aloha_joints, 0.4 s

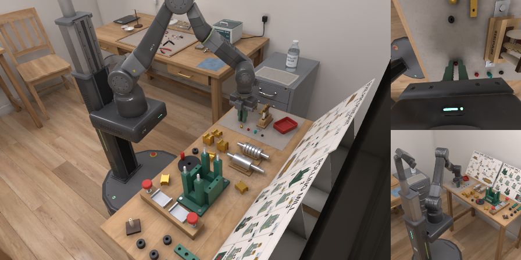R joints -23 49 82 0 49 -58, 573 145 15, 0 0 -100, 99 -16 0, 11. Torso joints 413. Base. Camera 900 -751 753, -42 64 -64, 87 49 -7
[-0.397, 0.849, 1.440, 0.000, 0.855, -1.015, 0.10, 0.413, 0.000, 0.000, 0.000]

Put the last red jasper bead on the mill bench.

[-0.397, 0.849, 1.437, -0.001, 0.858, -1.015, 0.20, 0.413, 0.000, 0.000, 0.000]
